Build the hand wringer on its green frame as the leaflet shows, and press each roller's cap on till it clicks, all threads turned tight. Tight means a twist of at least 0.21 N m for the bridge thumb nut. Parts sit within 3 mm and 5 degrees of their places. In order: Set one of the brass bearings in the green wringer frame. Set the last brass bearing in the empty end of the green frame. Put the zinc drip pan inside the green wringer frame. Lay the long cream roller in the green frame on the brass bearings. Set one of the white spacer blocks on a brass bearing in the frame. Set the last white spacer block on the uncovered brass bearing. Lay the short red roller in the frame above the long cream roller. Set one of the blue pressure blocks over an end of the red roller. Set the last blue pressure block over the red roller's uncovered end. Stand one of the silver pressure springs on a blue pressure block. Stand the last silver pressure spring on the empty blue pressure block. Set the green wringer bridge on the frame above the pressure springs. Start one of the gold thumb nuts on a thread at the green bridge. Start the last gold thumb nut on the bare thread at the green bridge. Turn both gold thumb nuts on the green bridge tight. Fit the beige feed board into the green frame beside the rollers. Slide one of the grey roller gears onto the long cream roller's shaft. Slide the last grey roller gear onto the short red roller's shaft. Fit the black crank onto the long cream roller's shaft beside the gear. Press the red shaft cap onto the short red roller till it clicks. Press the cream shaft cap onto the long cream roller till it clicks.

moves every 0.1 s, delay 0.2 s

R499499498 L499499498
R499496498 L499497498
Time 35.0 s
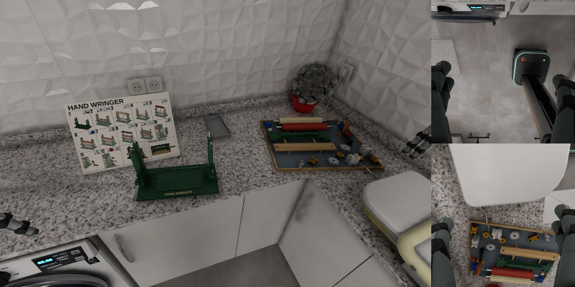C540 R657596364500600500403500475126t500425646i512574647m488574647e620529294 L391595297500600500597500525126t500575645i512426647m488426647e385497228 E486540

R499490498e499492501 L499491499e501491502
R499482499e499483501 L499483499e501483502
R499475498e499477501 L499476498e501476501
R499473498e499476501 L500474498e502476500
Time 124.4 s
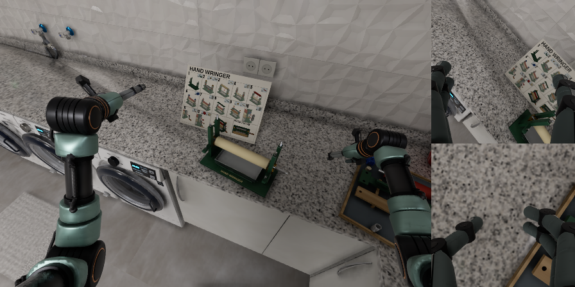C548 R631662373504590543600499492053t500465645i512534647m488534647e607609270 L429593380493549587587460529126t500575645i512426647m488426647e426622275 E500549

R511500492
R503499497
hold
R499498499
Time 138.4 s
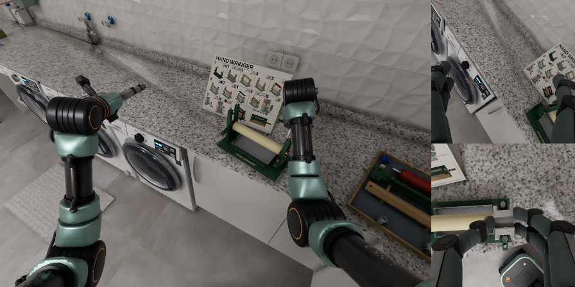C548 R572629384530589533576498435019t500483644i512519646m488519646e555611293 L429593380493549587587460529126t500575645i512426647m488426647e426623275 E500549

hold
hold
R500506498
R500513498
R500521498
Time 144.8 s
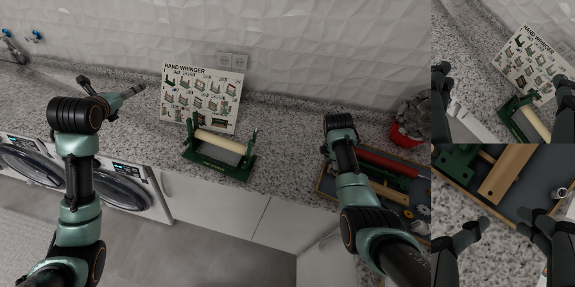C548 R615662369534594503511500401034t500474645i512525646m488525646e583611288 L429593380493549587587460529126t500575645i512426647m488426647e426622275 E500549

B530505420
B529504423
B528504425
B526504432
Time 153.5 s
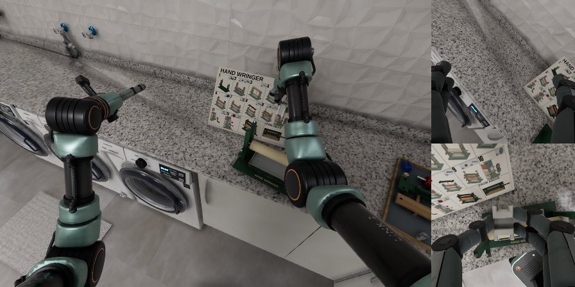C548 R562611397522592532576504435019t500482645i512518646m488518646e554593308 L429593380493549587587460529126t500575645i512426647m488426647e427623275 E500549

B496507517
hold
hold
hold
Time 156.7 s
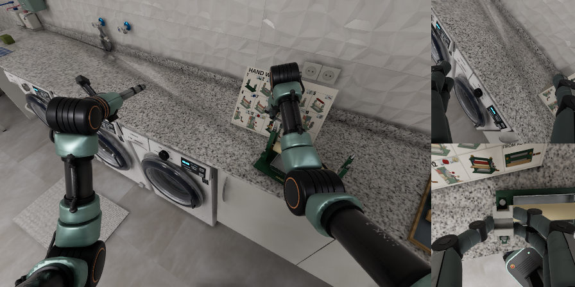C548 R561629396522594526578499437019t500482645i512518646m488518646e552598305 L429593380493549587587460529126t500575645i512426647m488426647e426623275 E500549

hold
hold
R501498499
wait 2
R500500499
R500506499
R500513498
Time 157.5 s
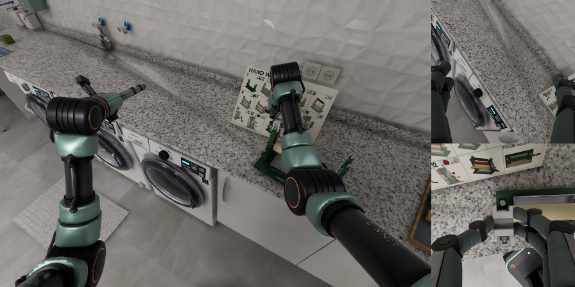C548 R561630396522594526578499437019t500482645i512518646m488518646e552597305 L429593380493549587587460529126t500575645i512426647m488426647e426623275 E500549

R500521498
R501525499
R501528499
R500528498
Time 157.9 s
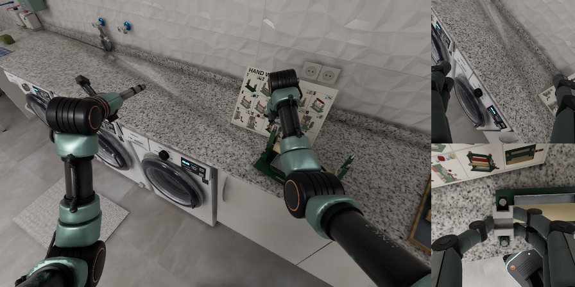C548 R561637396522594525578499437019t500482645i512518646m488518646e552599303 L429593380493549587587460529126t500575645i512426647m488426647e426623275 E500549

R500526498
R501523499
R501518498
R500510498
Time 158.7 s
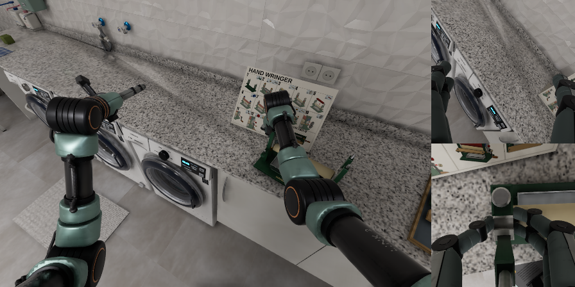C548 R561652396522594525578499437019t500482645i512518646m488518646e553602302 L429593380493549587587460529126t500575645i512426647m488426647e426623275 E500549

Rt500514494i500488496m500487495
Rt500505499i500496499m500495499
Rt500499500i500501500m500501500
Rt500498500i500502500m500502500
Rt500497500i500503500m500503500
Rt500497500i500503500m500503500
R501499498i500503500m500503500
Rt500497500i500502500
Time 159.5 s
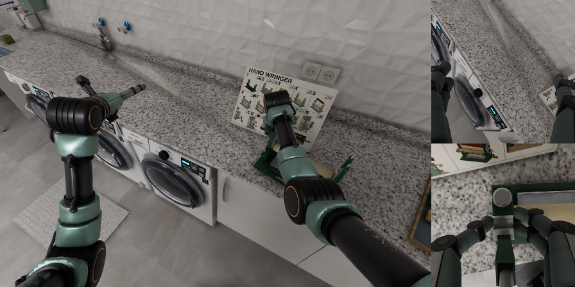C548 R561652396522594525578499437026t500478645i512522646m488521646e553602302 L429593380493549587587460529126t500575645i512426647m488426647e426623275 E500549

Rm500502500
Rt500498500i500501500
hold
Rt500499500
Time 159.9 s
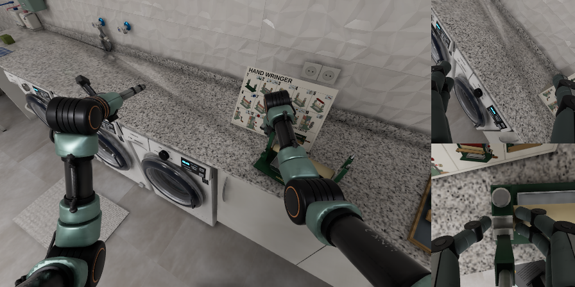C548 R561652396522594525578499437032t500475645i512524646m488524647e553602302 L429593380493549587587460529126t500575645i512426647m488426647e426623275 E500549

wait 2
R500489499t500491500i500509500m500509500
R500477499
R500461499t500492500i500508500m500508500
R501450498
R506446500500497499500
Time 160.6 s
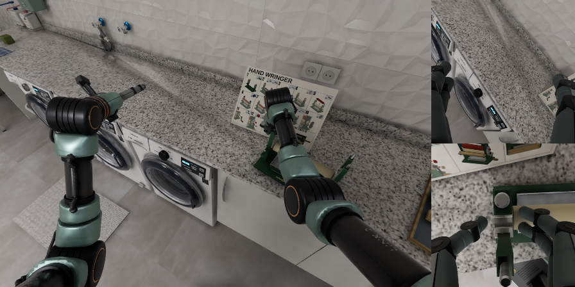C548 R561646396522594525578499437046t500468645i512531646m488531647e553601302 L429593380493549587587460529126t500575645i512426647m488426647e426623275 E500549

R513449502501492498500
R528466505502483497500
R542482507503474495500
R550502503501469493500
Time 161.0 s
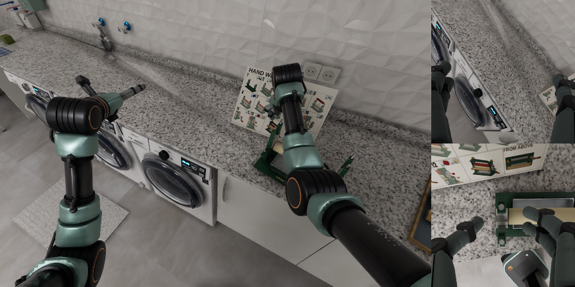C548 R564625397522593528582498443050t500466645i512533646m488533647e556597305 L429593380493549587587460529126t500575645i512426647m488426647e426623275 E500549

R549516496498469492500
R545529488495471492500
R538536482493475493500
R534541477492478494500
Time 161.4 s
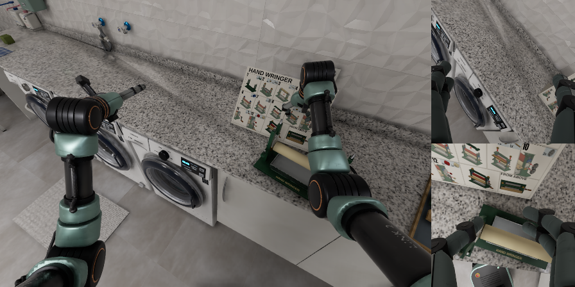C548 R583628398517592536598489483050t500466645i512533646m488533647e571602301 L429593380493549587587460529126t500575645i512426647m488426647e426623275 E500549

R530541475492481495500
R524534478493485497500
R516522485495490498500
R507509493
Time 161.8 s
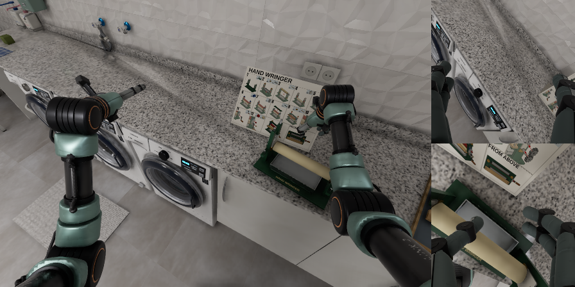C548 R598645389514594530597481514050t500466645i512533646m488533647e581607294 L429593380493549587587460529126t500575645i512426647m488426647e426623275 E500549

R501502497
hold
hold
hold
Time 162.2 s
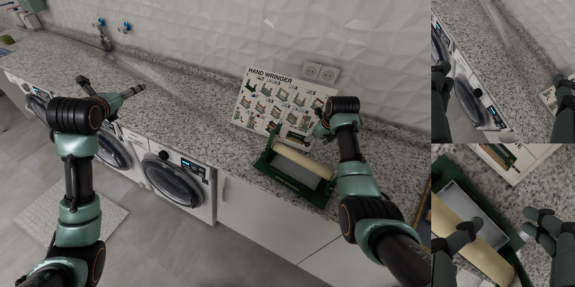C548 R600649387513595528596480521050t500466645i512533646m488533647e582608293 L429593380493549587587460529126t500575645i512426647m488426647e426623275 E500549

hold
B501498498
B504490493
B509480485
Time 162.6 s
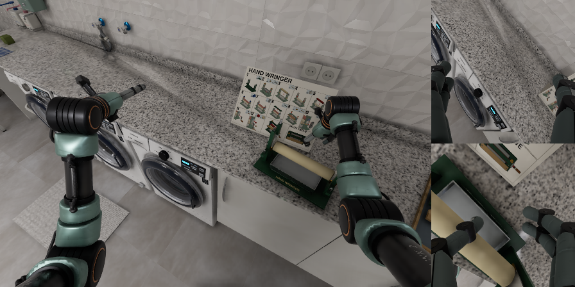C548 R600649387513595528596480521050t500466645i512533646m488533647e582608293 L429593380493549587587460529126t500575645i512426647m488426647e426623275 E500549

B513468476
B517459468
B520450462
B522443457
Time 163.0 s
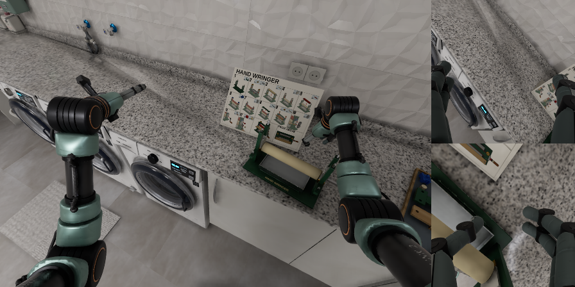C548 R601648387514595528596480520051t500466645i512533646m488533647e584607293 L430593380494549587587460529126t500575645i512426647m488426647e429623276 E500549

R501499498500499500500 B523438454
B524436452
B525436451
B524439453
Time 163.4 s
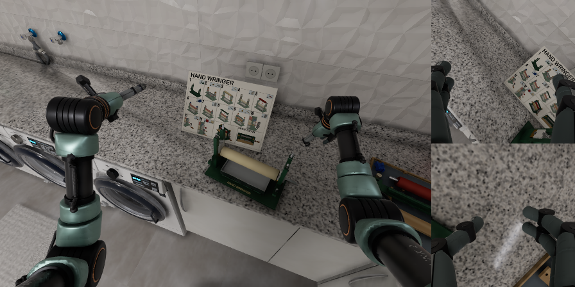C548 R600649387514595528596480521051t500466645i512533646m488533647e582608292 L429593380493549587587460529126t500575645i512426647m488426647e426623275 E500549

B523440454
B520447459
B518454464
B515463471
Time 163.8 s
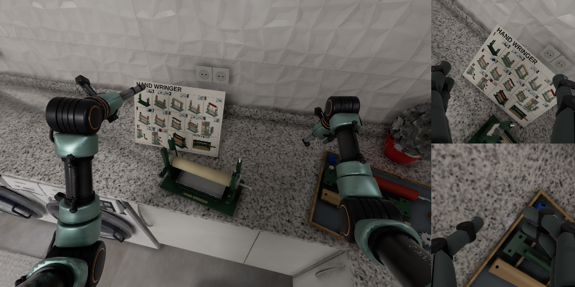C548 R600649386513595528596481521051t500466645i512533646m488533647e581608291 L428593379493549587587461530126t500575645i512426647m488426647e425622274 E500549

B511473479
B507484487
hold
hold
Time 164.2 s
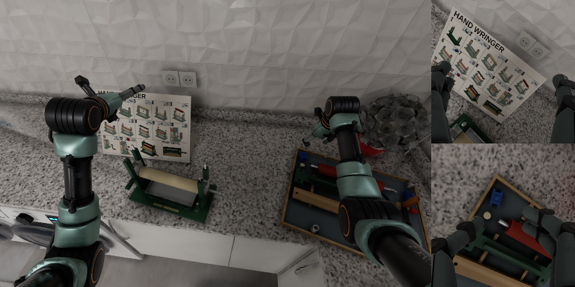C548 R599649386513595528596481521051t500466645i512533646m488533647e579608292 L428593379493549587587461530126t500575645i512426647m488426647e423622274 E500549

hold
hold
hold
hold
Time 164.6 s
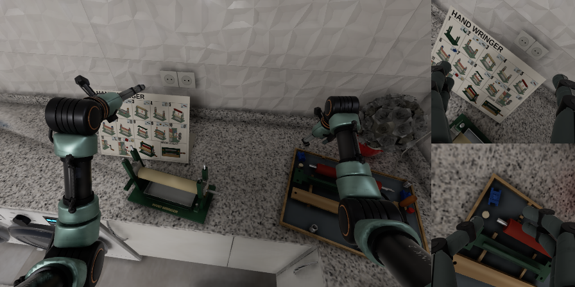C548 R601648387514595528596480521051t500466645i512533646m488533647e583608293 L429593380493549587587460529126t500575645i512426647m488426647e427623275 E500549

hold
hold
hold
hold
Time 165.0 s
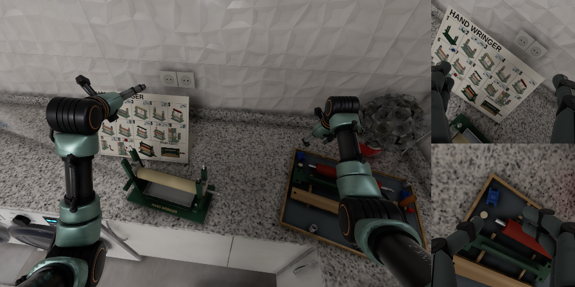C548 R600649387513595528596480521051t500466645i512533646m488533647e581608292 L429593380493549587587460529126t500575645i512426647m488426647e426623275 E500549

R506502494499496499500
R515508490498490498500
R529516481497481496500
R540521474496473494500
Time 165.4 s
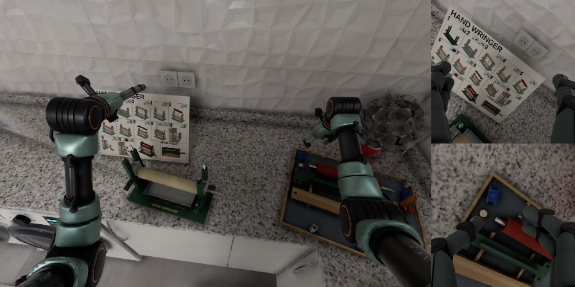C548 R603650385513595527594479528051t500466645i512533646m488533647e584608291 L429593380493549587587460529126t500575645i512426647m488426647e426623275 E500549

R549524467495467492500
R551522465495465491500
R548518465495465491500
R545515466495467492500
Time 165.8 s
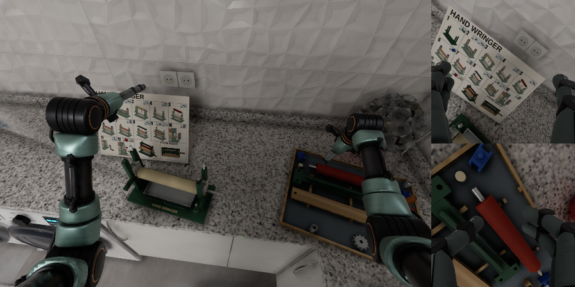C548 R621660374511596526571474565051t500466645i512533646m488533647e597610280 L429593380493549587587460529126t500575645i512426647m488426647e426623275 E500549

R532509475497475494500
R520505484498484496500
R509501492499492498500
hold
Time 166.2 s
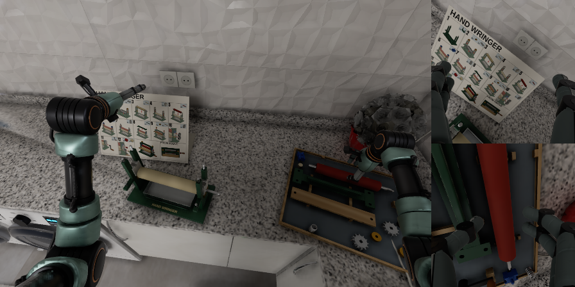C548 R635665363510596526539472588051t500466645i512533646m488533647e607608272 L429593380493549587587460529126t500575645i512426647m488426647e426623275 E500549

hold
hold
hold
hold
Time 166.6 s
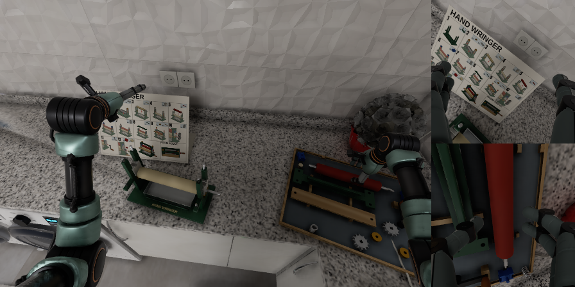C548 R636665362510596525537473589051t500466645i512533646m488533647e608608271 L429593380493549587587460529126t500575645i512426647m488426647e426623275 E500549

R499499499
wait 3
R499505500
R500513501500500499500
R500519503
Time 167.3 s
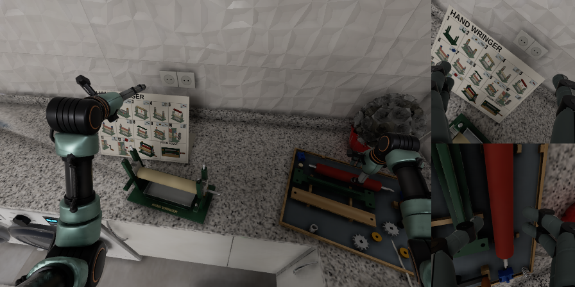C548 R636666363510596525537473589051t500466645i512533646m488533647e607608271 L429593380493549587587460529126t500575645i512426647m488426647e426623275 E500549

R500521504
R501518503
R501513502
R501509501
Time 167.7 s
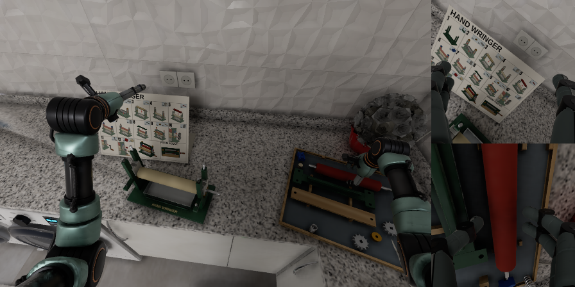C548 R637675364511596525537473589051t500466645i512533646m488533647e604609275 L429593380493549587587460529126t500575645i512426647m488426647e426623275 E500549

R500508501
R500507501
R500505501
R500502500
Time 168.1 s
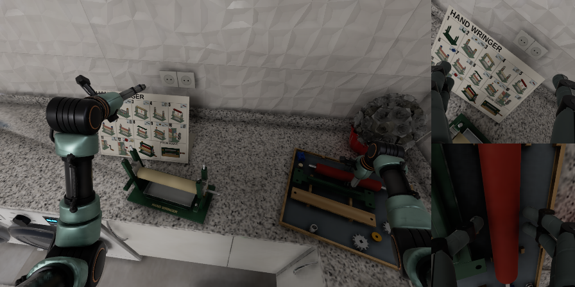C548 R637679366511596525537473589051t500466645i512533646m488533647e602609277 L429593380493549587587460529126t500575645i512426647m488426647e426623275 E500549

hold
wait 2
Rt500508500i500492500m500492500
Rt500503500i500498500m500498500
Rt500512498i500491499m500491499
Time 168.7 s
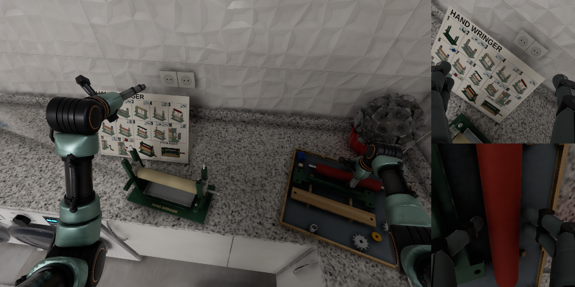C548 R638680366511596525537473589045t500469645i512530646m488530647e602608278 L429593380493549587587460529126t500575645i512426647m488426647e426623275 E500549

Rt500505500i500495500m500495500
Rt500501500
Rt500508498i500494499m500493499
Rt500519494i500487496m500486496
Rt500528489i500480493m500480493
R499494499t500526490
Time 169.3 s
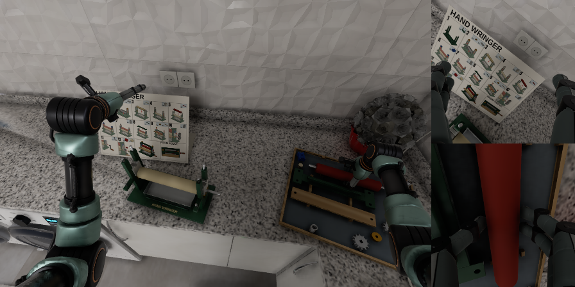C548 R638680366511596525537473589037t500473645i512527646m488527647e602608278 L429593380493549587587460529126t500575645i512426647m488426647e426623275 E500549

R499484499t500527489i500479493m500479493
R497472501
R492460503
R477460508500502501500
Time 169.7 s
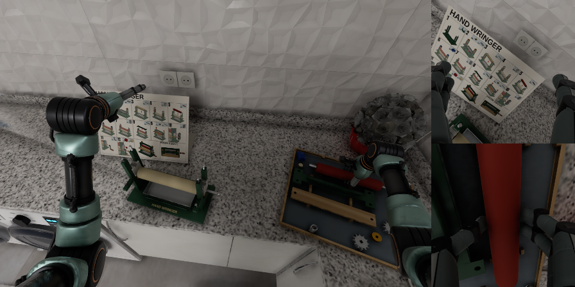C548 R637675366511596525537473589037t500473645i512527646m488527647e602608276 L429593380493549587587460529126t500575645i512426647m488426647e425622275 E500549

R459467518500503501500
R446477525499504502500
R441479529500505502500
R443477527500505501500
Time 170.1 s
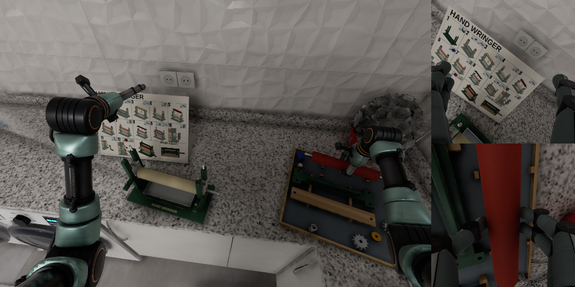C548 R620662374510597524542474587036t500473645i512527646m488527647e597609281 L428593380493549587587460529126t500575645i512426647m488426647e425623275 E500549

R444473523500505500500
R444468521500505500500
R445466519501505500500
R447465517501505500500
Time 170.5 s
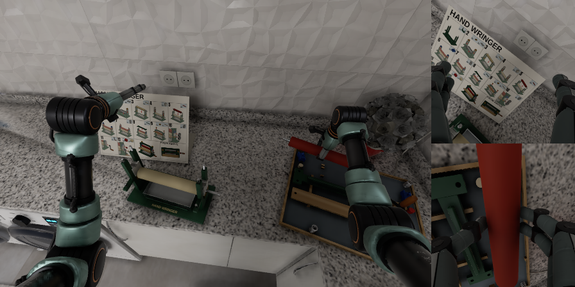C548 R600653383511597523548475584036t500473645i512527646m488527647e582608291 L429593379493549587587460529126t500575645i512426647m488426647e426623274 E500549

R448463515502505500500
R449460513502505500500
R448456510502506500500
R451455507502507499500
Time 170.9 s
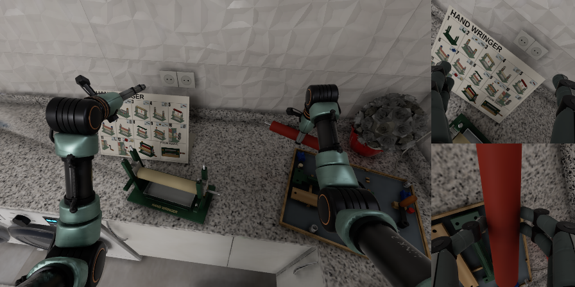C548 R576637391513596524555473579036t500473645i512527646m488527647e567604299 L429593379493549587587460529126t500575645i512426647m488426647e426623274 E500549

R451454505503507499500
R460460502503505499500
R471470501502504500500
R485482499
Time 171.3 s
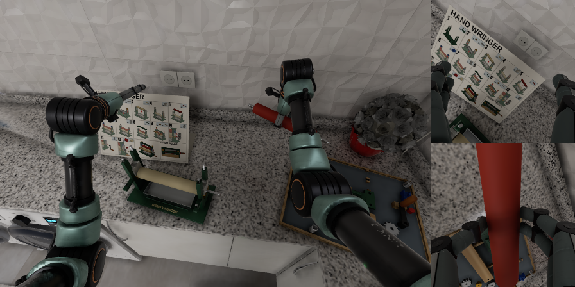C548 R558621394517595526561469573036t500473645i512527646m488527647e553597305 L429593379493549587587460529126t500575645i512426647m488426647e426623274 E500549

R495491499
R500496498501500500500
hold
hold
